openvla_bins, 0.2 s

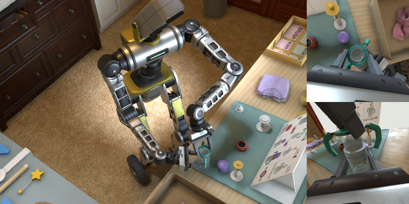R 239 276 1805, 100 7 5, -2 75 -66, 55. L 233 223 1746, 25 86 44, -90 37 -23, 59. Base. Camera 2360, -8 -65 -75

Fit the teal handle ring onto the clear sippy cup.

128 128 128 128 128 128 104 129 134 131 148 120 132 123 128 128 128
